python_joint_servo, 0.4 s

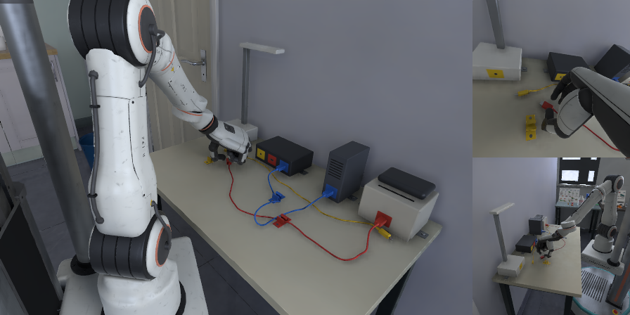R joints -65 4 125 -68 42 110, 372 453 14, 3 30 -95, 99 -10 0, 13, tips 24 42 155, 25 91 157, 9 62 105, -14 57 94, -30 55 84. Torso joints 329. Base. Camera 117 -435 530, 26 84 -48, 96 -29 2
arm.servo_j([-1.139, 0.072, 2.188, -1.181, 0.728, 1.912])
arm.gripper.move(0.013)
arm.move_thumb(0.024, 0.042, 0.155)
arm.move_index(0.025, 0.091, 0.157)
arm.move_middle(0.009, 0.062, 0.105)
arm.move_ring(-0.014, 0.057, 0.094)
arm.move_little(-0.030, 0.055, 0.084)
torso.move(0.329)
base.move(0.000, 0.000, 0.000)

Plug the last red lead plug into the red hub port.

arm.servo_j([-1.140, 0.111, 2.200, -1.232, 0.697, 1.997])
arm.move_index(0.024, 0.090, 0.157)
arm.move_little(-0.029, 0.055, 0.085)
